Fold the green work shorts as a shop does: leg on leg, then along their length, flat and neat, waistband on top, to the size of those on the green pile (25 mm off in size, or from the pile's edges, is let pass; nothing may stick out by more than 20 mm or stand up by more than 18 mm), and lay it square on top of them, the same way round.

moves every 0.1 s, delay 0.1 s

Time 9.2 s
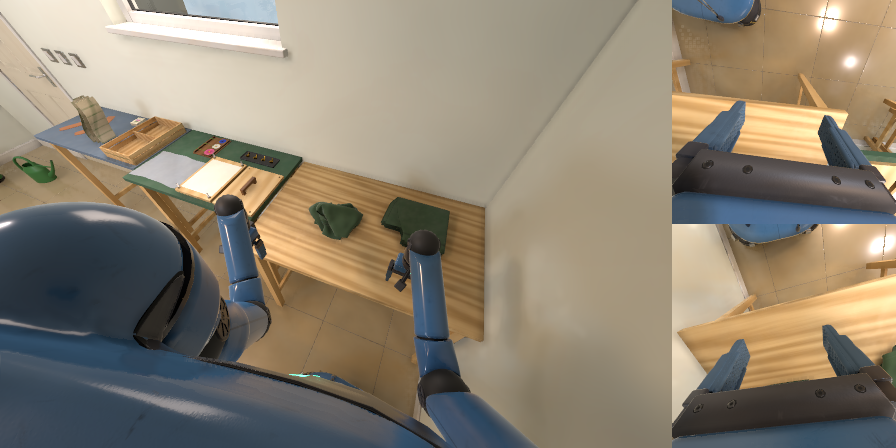C551 R555682334500600500410500543094e554645257 L423682366500600500410500543094e447649294 E526551

hold
B501501500
B504505501
B508509501
B512514501
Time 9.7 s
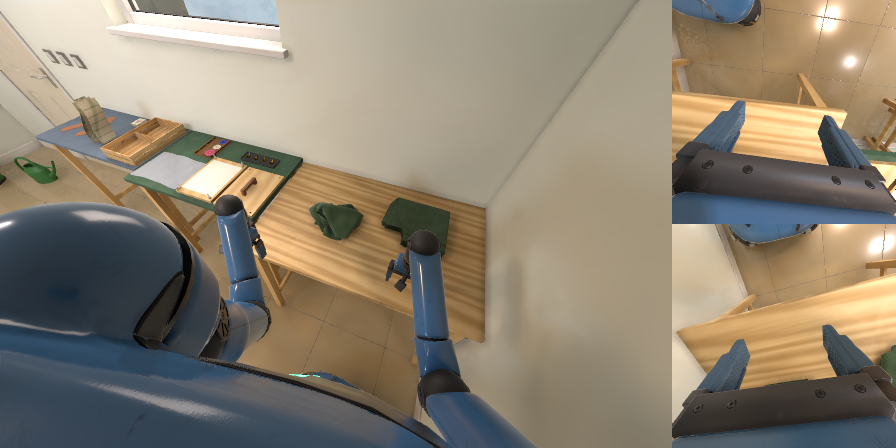C551 R555682335500600500410500543094e554645258 L422682367500600500410500543094e447649295 E526551

B516518502
B520522503
B523526503
B526530503
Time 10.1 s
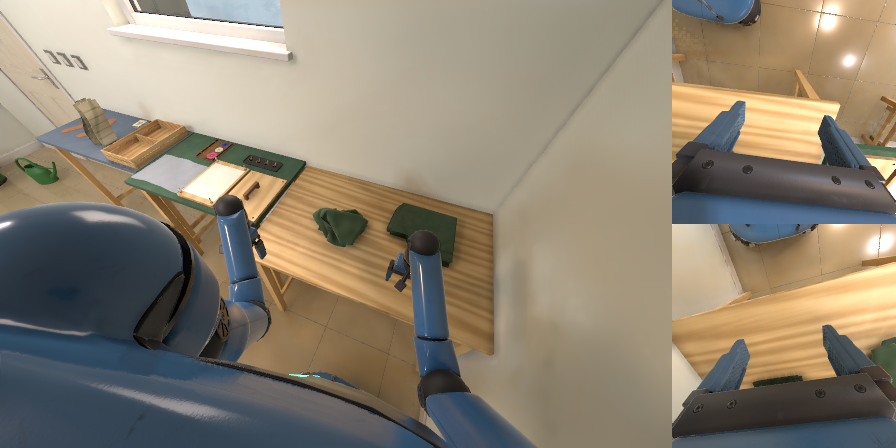C551 R555682335500600500410500543094e555645256 L423682366500600500410500543094e448649293 E526551

B528532504
B531535504
B533538504
B534540504
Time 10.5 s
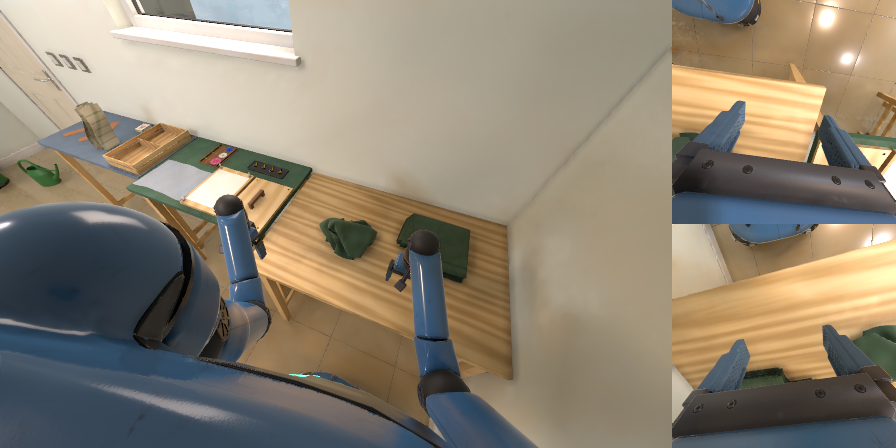C551 R555682335500600500410500543094e554645258 L423682367500600500410500543094e447649295 E526551

B535540505
B537541505
B537542505
B536542505
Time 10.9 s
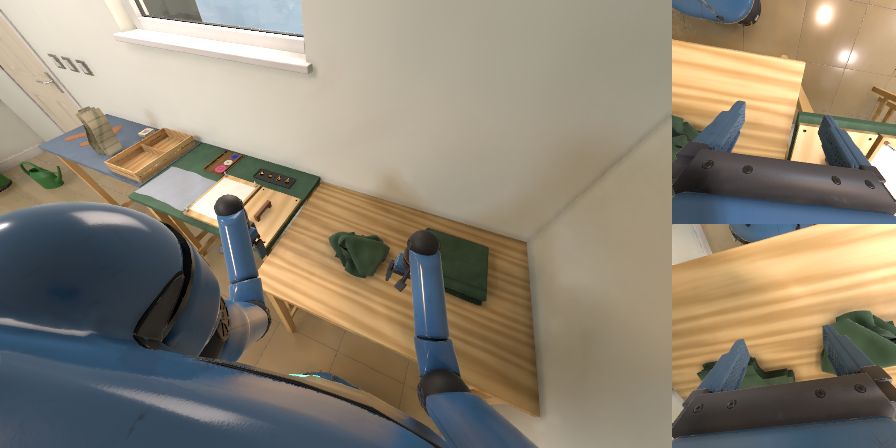C551 R555682334500600500410500543094e556645254 L423682366500600500410500543094e448649291 E526551

B536541504
B535539504
B533538505
B531536504
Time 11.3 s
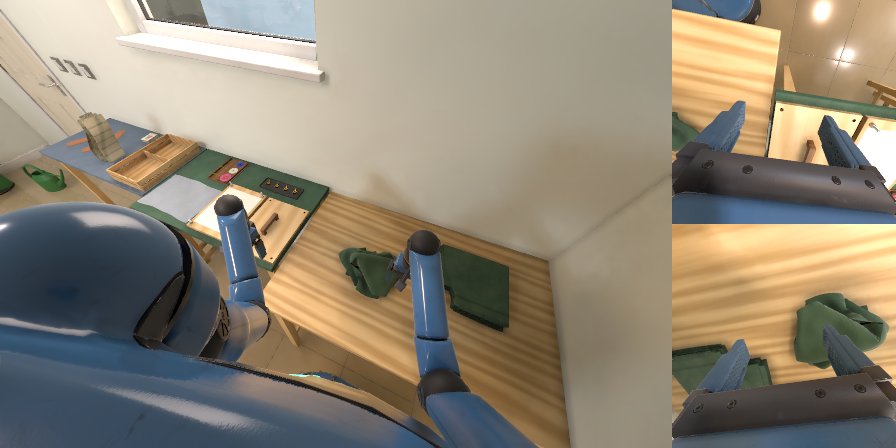C551 R555682334500600500410500543094e555645254 L423682366500600500410500543094e448649292 E526551

B529533503
B526530504
B524527504
B521523502
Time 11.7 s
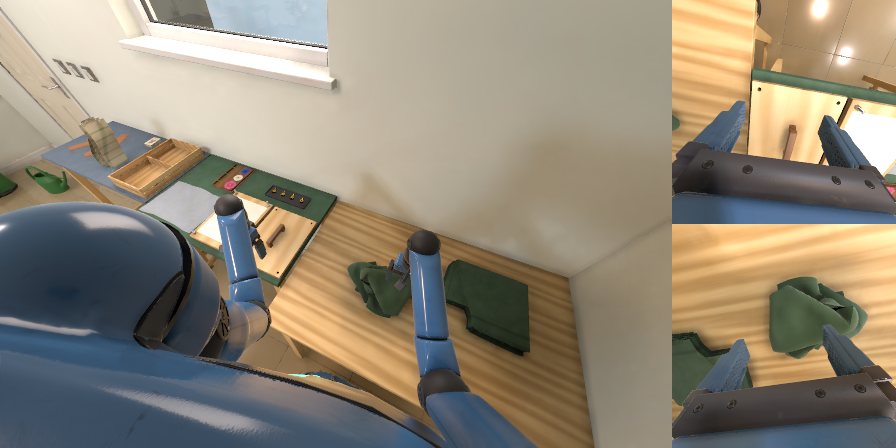C551 R555682334500600500410500543094e554645257 L423682366500600500410500543094e447649294 E526551

B517519502
B513515502
B509511501
B505506500
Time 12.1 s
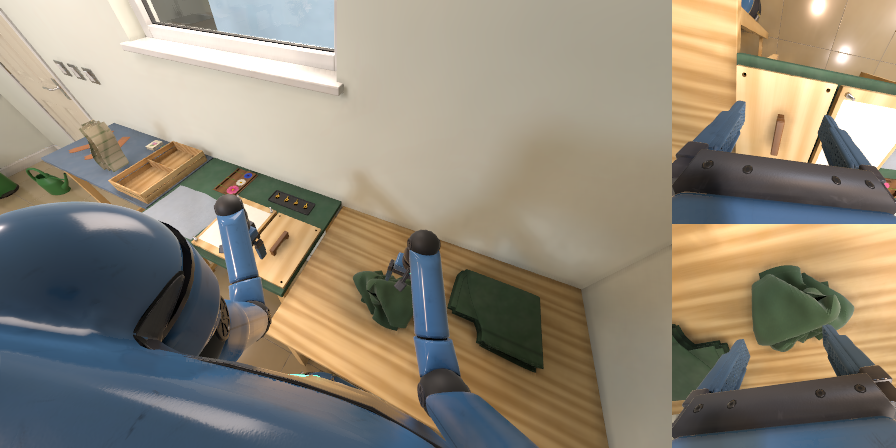C551 R555682334500600500410500543094e555645256 L423682366500600500410500543094e447649293 E526551

hold
hold
hold
hold
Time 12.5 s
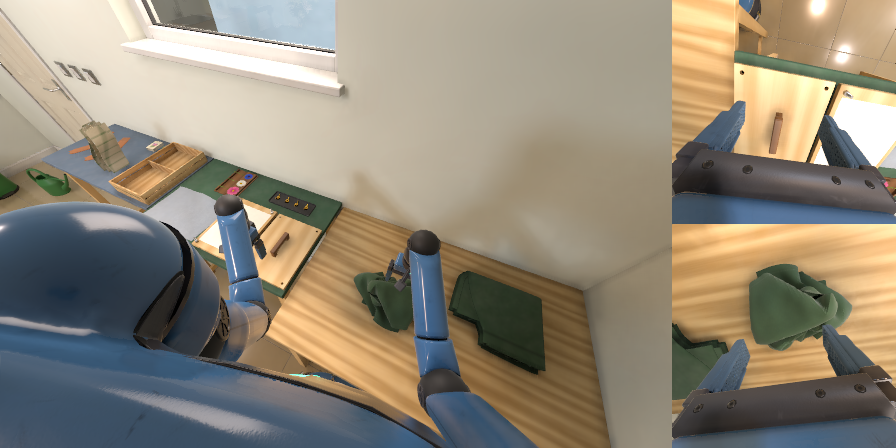C551 R555682335500600500410500543094e554645258 L423682366500600500410500543094e447649295 E526551

hold
hold
E494501
E473506
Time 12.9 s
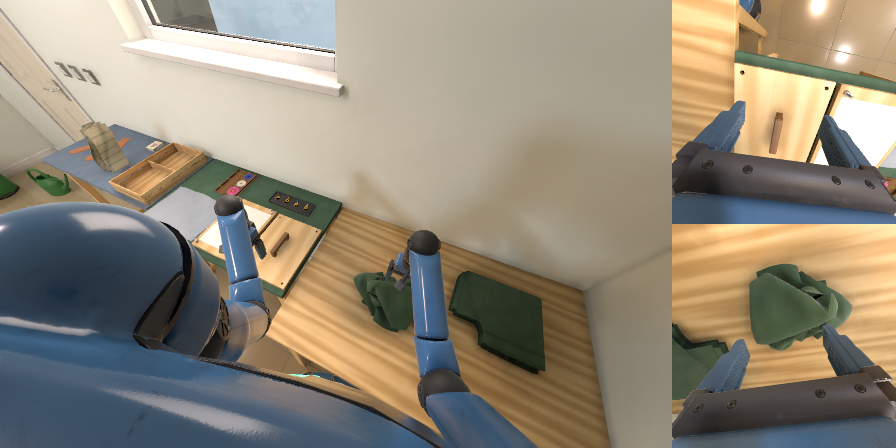C551 R555682334500600500410500543094e554645257 L423682366500600500410500543094e447649294 E526551

E444513
E419520
E412521
E427518
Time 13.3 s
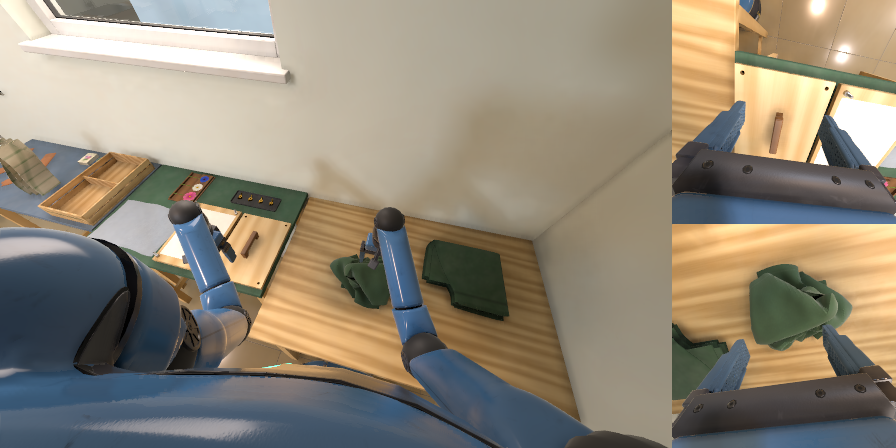C555 R523681347500600500401500515094e544644273 L387681339500600500401500515094e431648278 E509555

hold
L500500500
hold
hold
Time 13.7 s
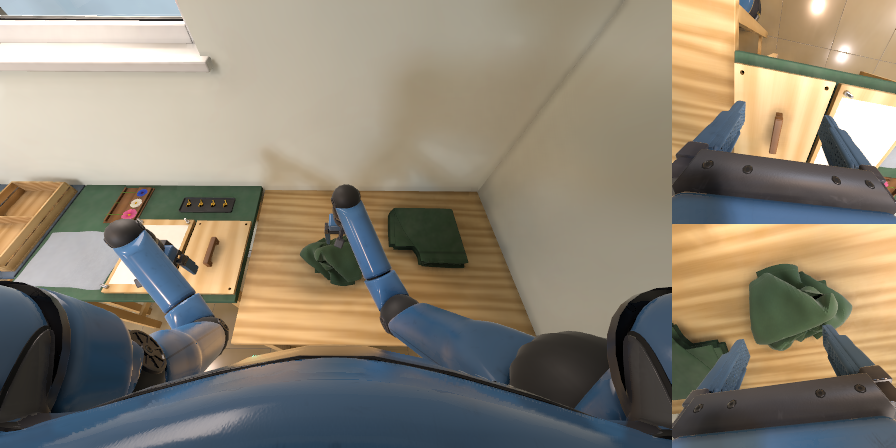C557 R506680350500600500400500500094e538644280 L372680322500600500400500501094e425647267 E500557

hold
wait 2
R504507494
R509515489500500500496
R512520485
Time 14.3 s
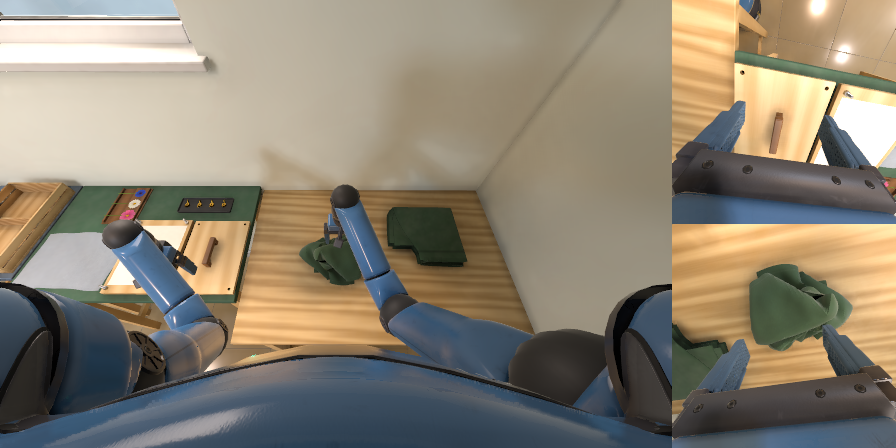C557 R506683348500600500400500500094e539645277 L372680321500600500400500500094e425647267 E500557

R513522483500500500494
R514524482
R514525482
R514525482
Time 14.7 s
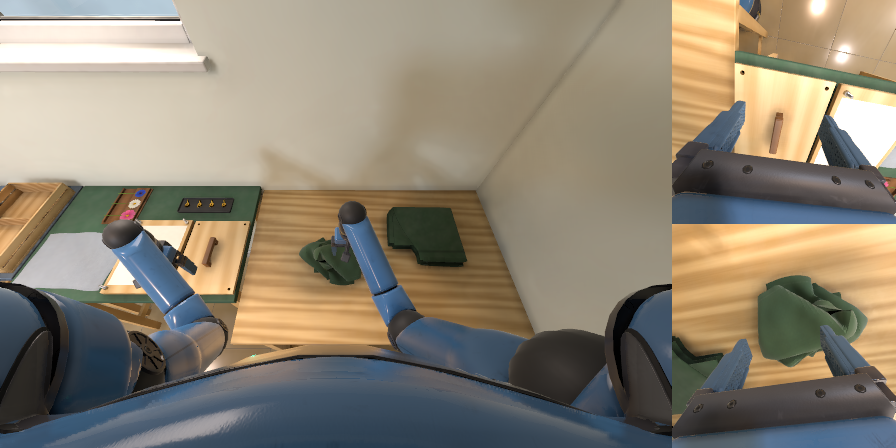C557 R511691342500600500400500500088e543648270 L372680322500600500400500500094e425647267 E500557

R513523483500500500496
R511520485
R510517488
R506510493
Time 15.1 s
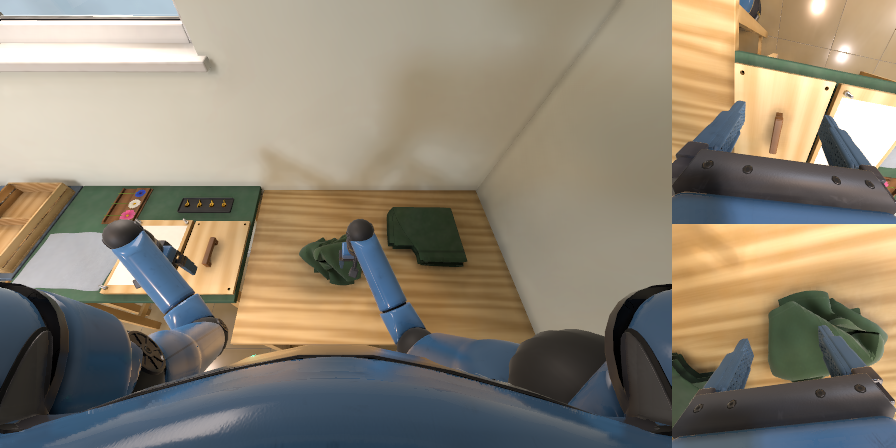C557 R517702334500600500400500500084e548651260 L372680322500600500400500500094e425647267 E500557

hold
hold
hold
R502510503500500500496
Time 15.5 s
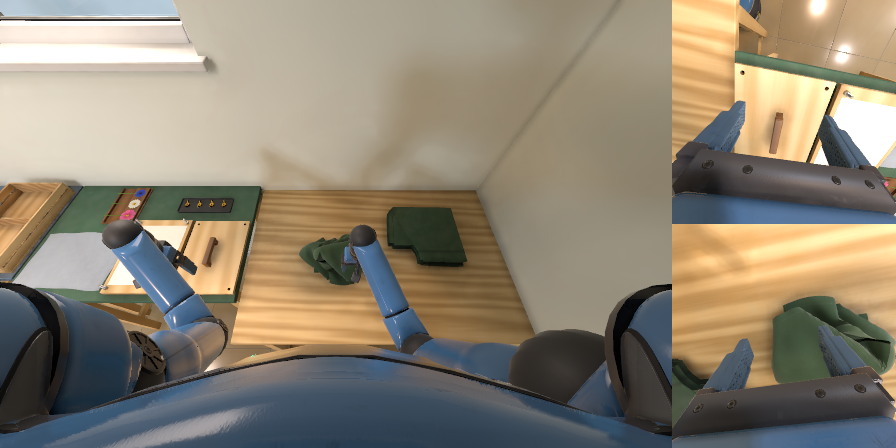C557 R518704333500600500400500500084e548651259 L372680322500600500400500500094e425647267 E500557

R505521506500500500491
R506524507
R505522507500500500487
R504521507
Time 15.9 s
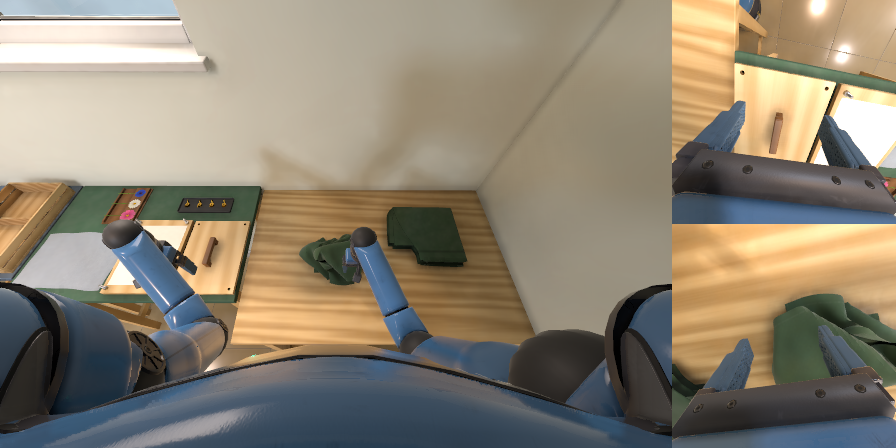C557 R520713336500600499400500500073e548650261 L372680322500600500400500500094e425647267 E500557

R503519506501500500495
R502518504
R501517502
R500517501
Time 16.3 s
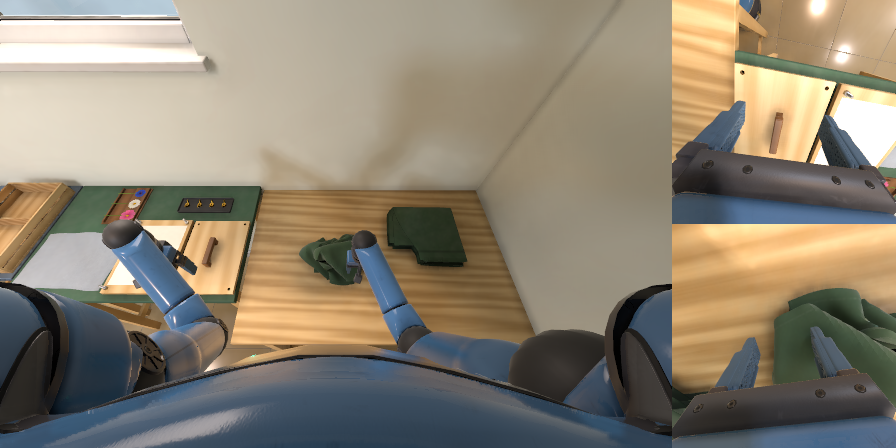C557 R521721338500600500400500500066e547650263 L372680322500600500400500500094e425647267 E500557

R500516501
R500516501
R500515501
R501511500
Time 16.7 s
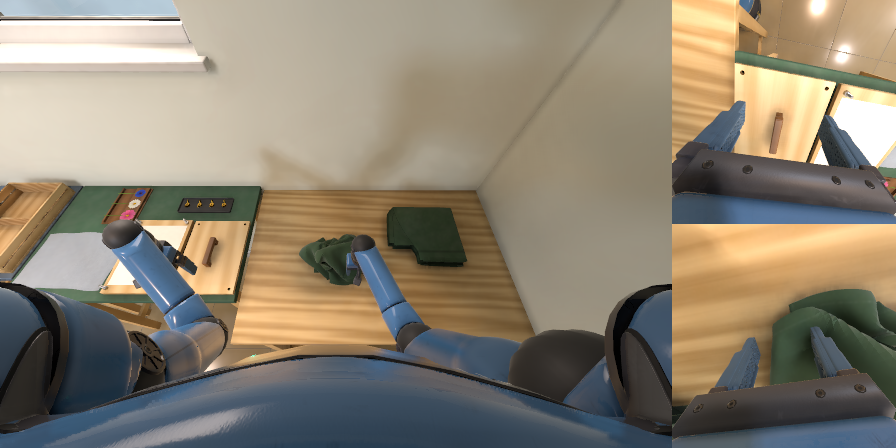C557 R521729338500600500400500500066e547649266 L372680322500600500400500500094e425647267 E500557

R501507500
R500504500
hold
hold
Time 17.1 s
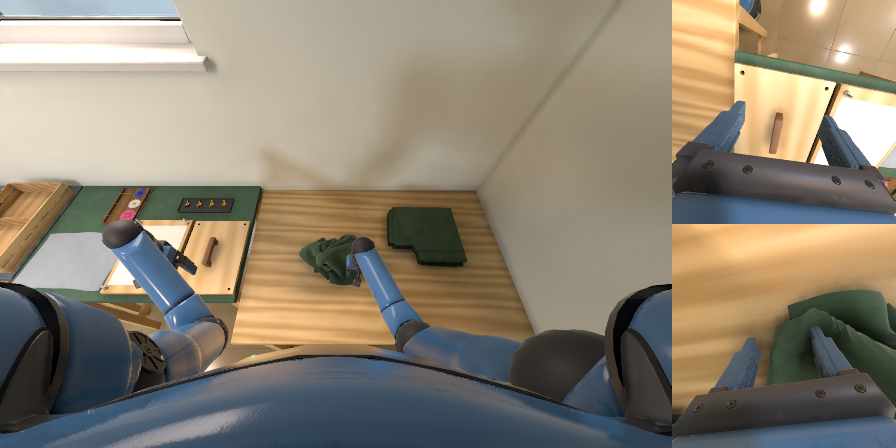C557 R521731339500600500400500500066e547649266 L372680322500600500400500500094e425647267 E500557

R501502500500500500489
hold
hold
hold
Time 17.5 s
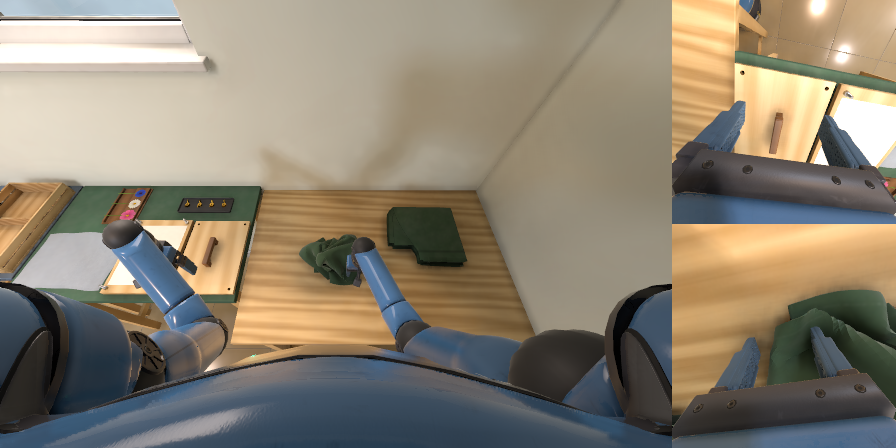C557 R521731339499600500400499500066e547649266 L372680322500600500400500500094e425647267 E500557

hold
hold
R501501499499500499489
hold
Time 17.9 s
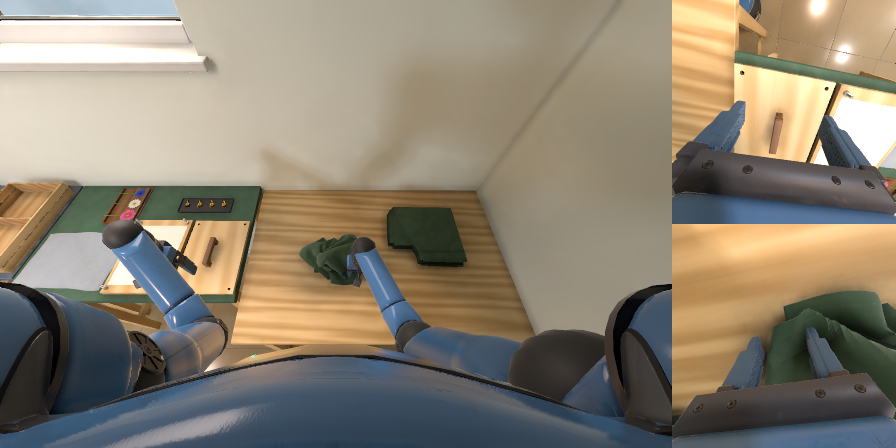C557 R521731339499600500400499500048e547649266 L372680322500600500400500500094e425647267 E500557

R501502500500500499500
R501502500500500499490
hold
R502501499500500499497
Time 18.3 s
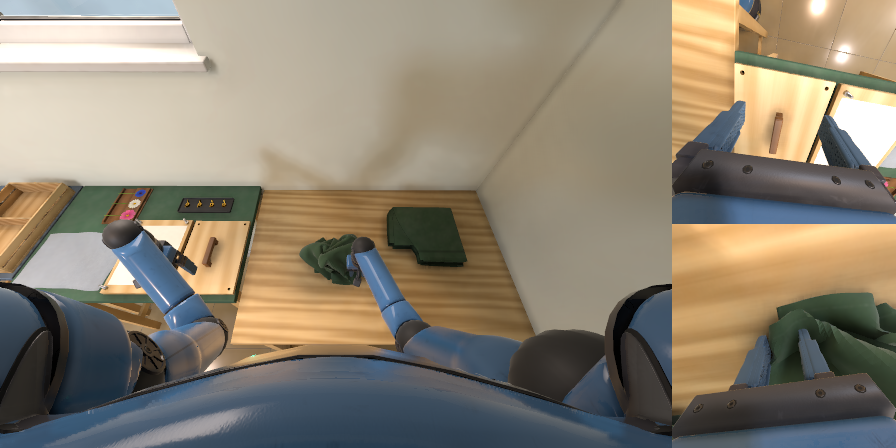C557 R521731339499600500400499500035e547649266 L372680322500600500400500500094e425647267 E500557

hold
hold
R501502500500500499490
hold
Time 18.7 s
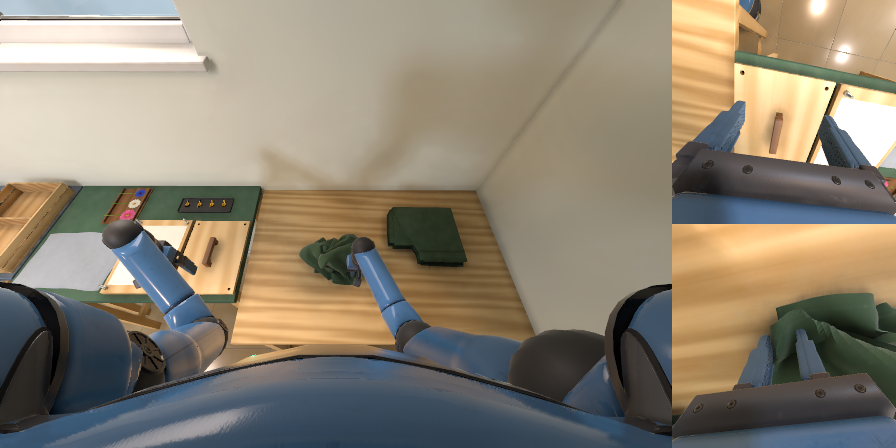C557 R521731339499600500400499500032e547649266 L372680322500600500400500500094e425647267 E500557

R501501499
hold
hold
R501501500499500500490
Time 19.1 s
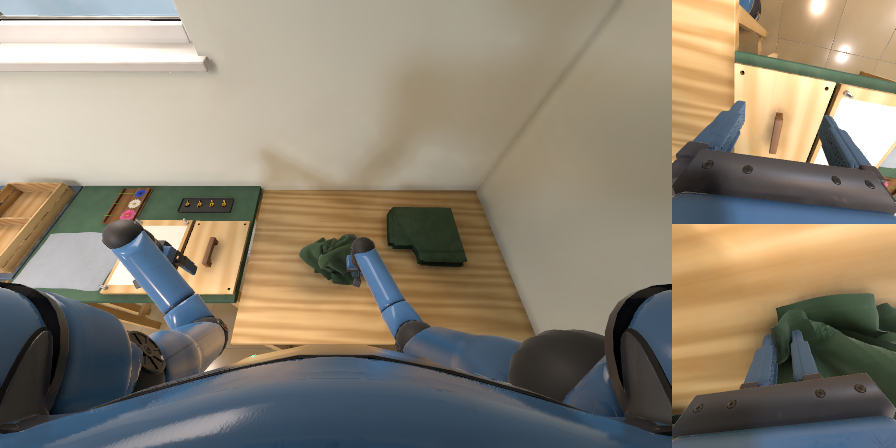C557 R521731339500600501400500500022e547649266 L372680322500600500400500500094e425647267 E500557

hold
R501501499500500499497
hold
hold
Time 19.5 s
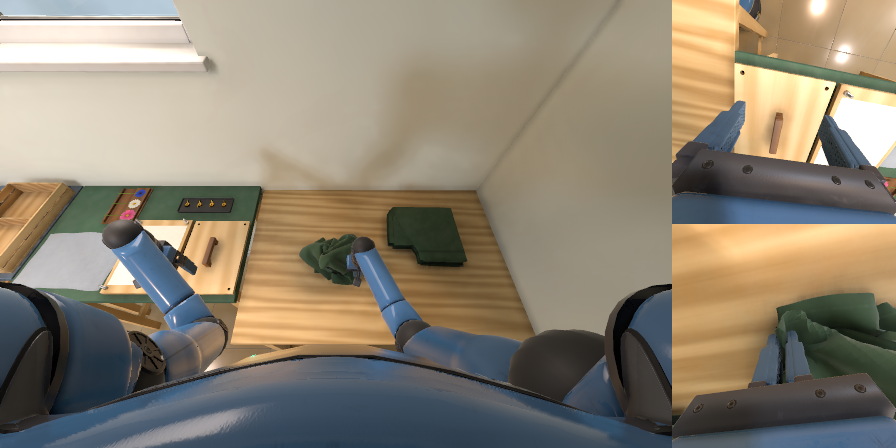C557 R521731339500600500400500500011e547649266 L372680322500600500400500500094e425647267 E500557

R501501500500500500494
R501501500500500500494
hold
hold
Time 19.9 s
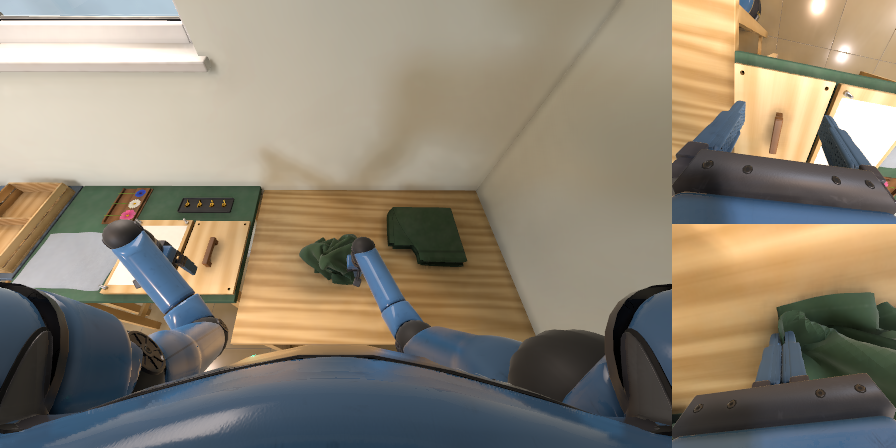C557 R521731339500600501400500500006e547649266 L372680322500600500400500500094e425647267 E500557

hold
R500502499499500500490
hold
R501502499
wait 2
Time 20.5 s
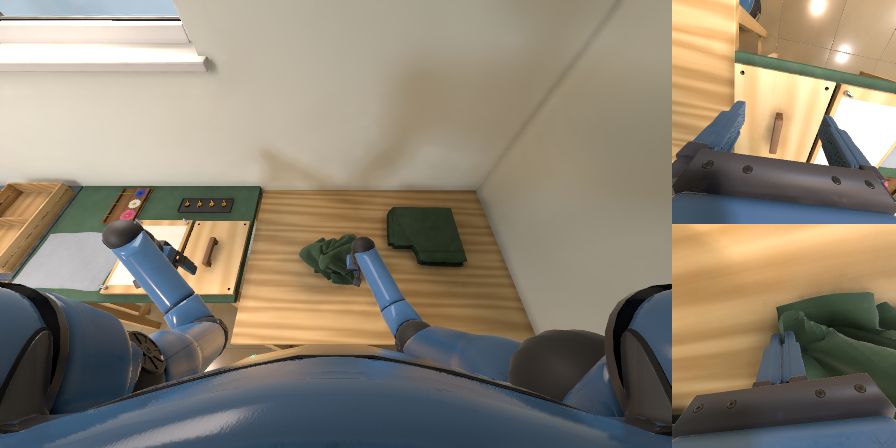C557 R521731339499600500400499500005e547649266 L372680322500600500400500500094e425647267 E500557

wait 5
R501492501501500499500
R501481502502500499500
R500473504503500500500
R500468505504500500500
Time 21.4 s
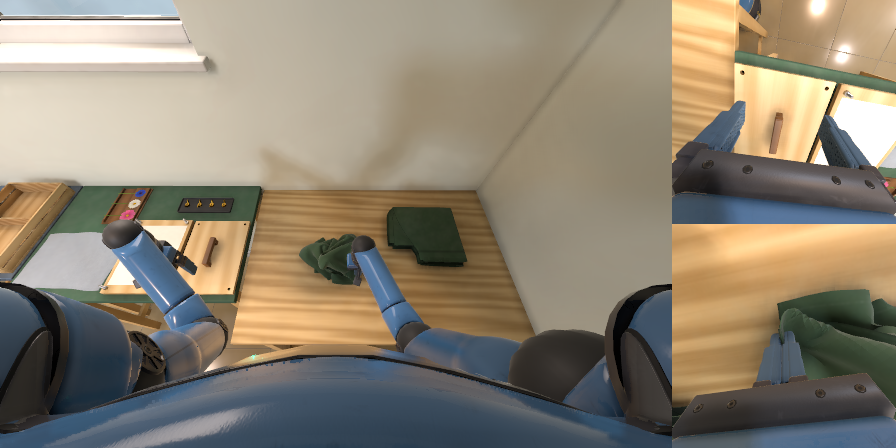C557 R522727339500600502400500500005e547650265 L372680322500600500400500500094e425647267 E500557

R500465506504500500500
R499464506504500500500
R499464506504500500500
R500464506504500500500
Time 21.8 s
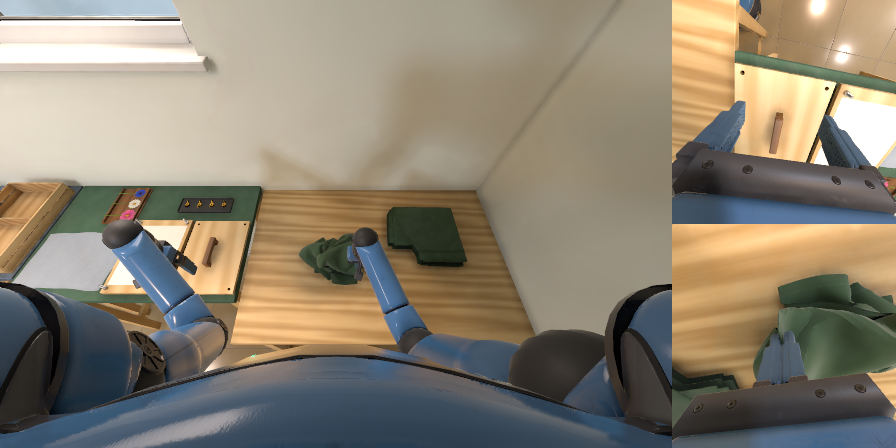C557 R521712342500600508400500500005e548650262 L372680322500600500400500500094e425647267 E500557

R500465506504500500500
R500467505504500500500
R499471504504500500500
R499476504503500500500
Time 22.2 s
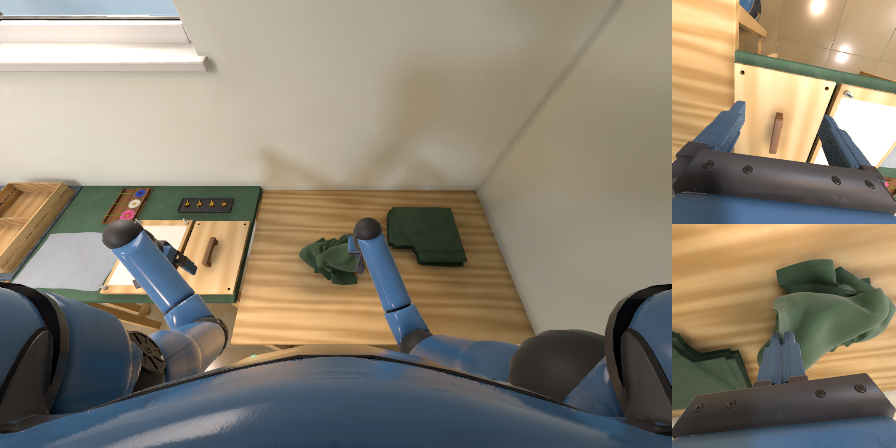C557 R521697344499599515400500500005e548650261 L372680322500600500400500500094e425647267 E500557

R500486503
hold
hold
hold
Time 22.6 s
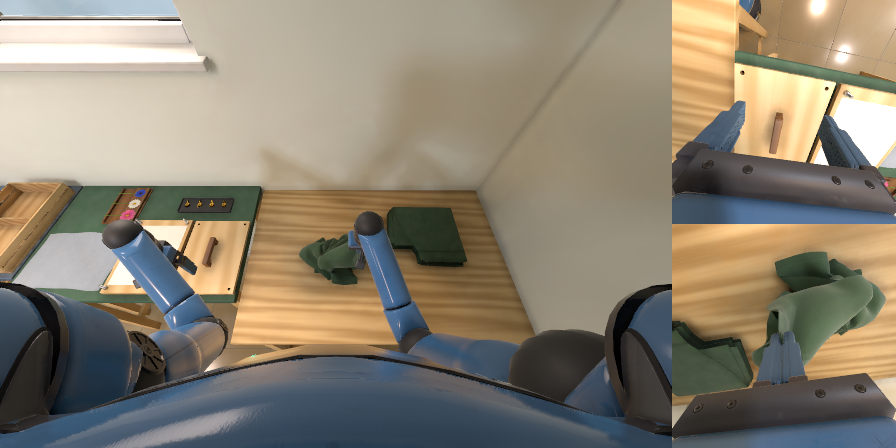C557 R521690345500599517400500500005e548650262 L372680322500600500400500500094e425647267 E500557

hold
hold
hold
hold
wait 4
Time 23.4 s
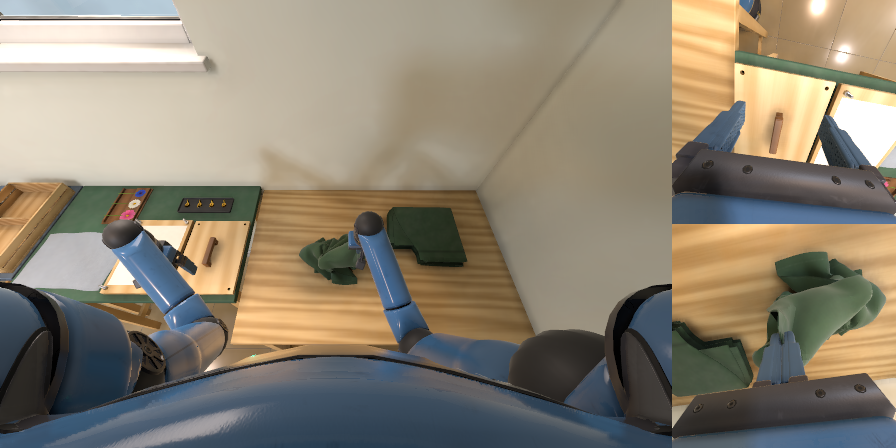C557 R521690345500599517400500500005e548650262 L372680322500600500400500500094e425647267 E500557

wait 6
R497485506506497500500
R494470512512495501500
R493465514513494502500
R492465514513493503500
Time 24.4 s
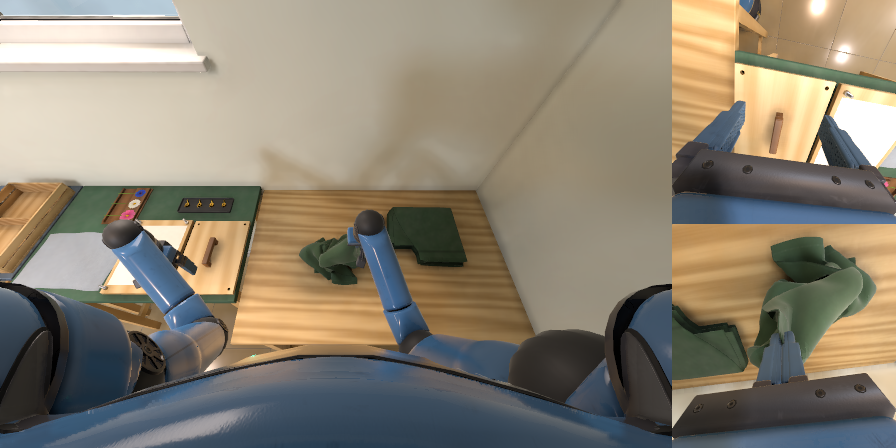C557 R519680350497595530400499493005e548650261 L372680322500600500400500500094e425647267 E500557

R492464514514493502500
R492464514514493502500
R492464514513493502500
R492464513513494502500
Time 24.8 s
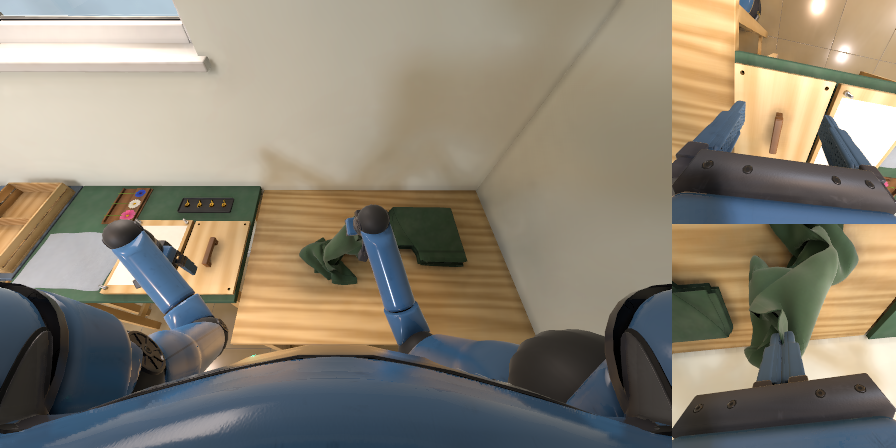C557 R516666355490588546401498484005e547650261 L372680322500600500400500500094e425647267 E500557

R492464512514494503500
R491464511514493502500
R491464510513493502500
R491463510513493503500
